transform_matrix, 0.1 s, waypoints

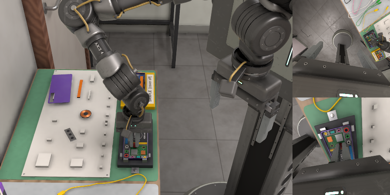R 355 -239 39, 0 0 -100, 77 -64 0, 8. L 369 120 445, 0 0 -100, 0 -100 0, 110. Base. Camera 840 397 957, -48 -57 -67, -77 63 1
right matrix: 0.644 0.765 0.000 0.355 0.765 -0.644 -0.003 -0.239 -0.002 0.002 -1.000 0.039; gripper: 0.008
left matrix: 1.000 0.001 -0.002 0.369 0.001 -1.000 0.001 0.120 -0.002 -0.001 -1.000 0.445; gripper: 0.110
base: 0.000 0.000 0.000

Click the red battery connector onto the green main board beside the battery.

right matrix: 0.744 0.668 -0.002 0.357 0.668 -0.744 -0.003 -0.259 -0.003 0.001 -1.000 0.050; gripper: 0.040
left matrix: 1.000 0.001 0.000 0.368 0.001 -1.000 0.001 0.121 0.000 -0.001 -1.000 0.445
base: 0.000 0.000 0.001
